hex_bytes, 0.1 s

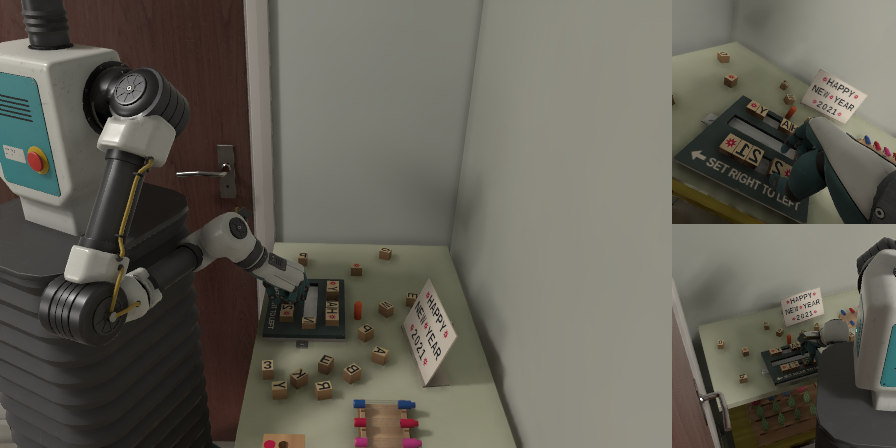R -84 711 1012, 5 98 18, 100 -5 0, 21, tips 15 22 124, 15 71 125, 7 43 67, -10 41 59, -22 40 53. Base. Camera 1583, 1 46 89, 100 -2 0

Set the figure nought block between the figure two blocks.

8C18A88117F682784FC8B7FE7FE80C8008008007FA7FF81F800808810806800812800800800
